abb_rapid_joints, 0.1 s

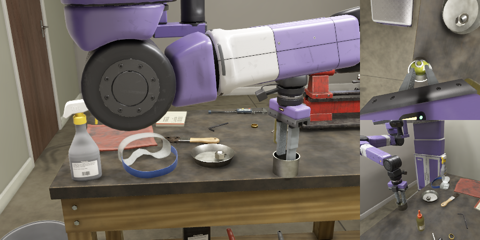R joints -5 96 -106 91 95 -73 76, 701 401 58, 1 1 -100, -32 95 1, 31. Torso joints 424. Camera 337 -514 504, 8 94 -34, 99 -10 -3
MoveAbsJ [-5.0,95.6,-106.0,90.9,95.2,-73.5,75.9], vmax, fine, tool0;
g_MoveTo 30.7;
Set_torso [423.8];

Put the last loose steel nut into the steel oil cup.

MoveAbsJ [-5.3,98.6,-105.4,92.9,96.6,-74.0,78.3], vmax, fine, tool0;
